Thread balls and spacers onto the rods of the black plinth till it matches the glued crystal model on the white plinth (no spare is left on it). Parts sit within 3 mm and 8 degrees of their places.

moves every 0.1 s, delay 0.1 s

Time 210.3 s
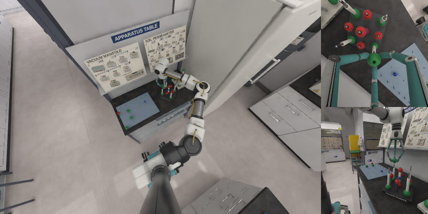C564 R501731421499600500435499424029t500478699i517510699m482511699e566655354

R499511498
R499515499
R500519499
R500518498
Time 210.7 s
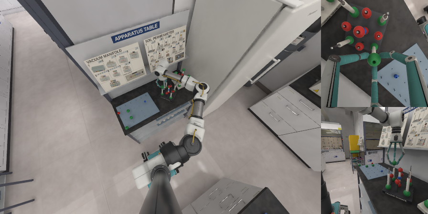C564 R501736421499600500435499424029t500478699i517510699m482511699e566657355

R500514498i491493497m508493497
R499507498501500501500
hold
hold
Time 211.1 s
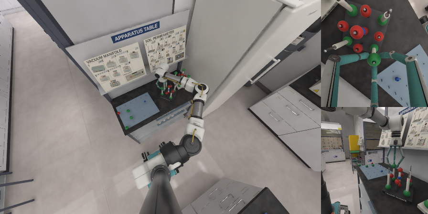C564 R501741421498600500435499424029t500478699i517510699m482510699e566660354

hold
Rt500504499i496496499m504497499
R500498498t500501500i500500501m500500501
R500497498t500499500i501501500m499500500
R500495499t500498500i501501500m499501500
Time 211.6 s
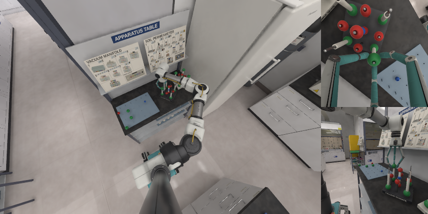C564 R501741421498600500435499424030t500478699i518510699m481511699e566660354

R499487499t500498500i502501499m498501499
R498477498t500497500i502501500m498501500e499489501
R492466494t500493500i508504500m494504500
R484461489m494504500
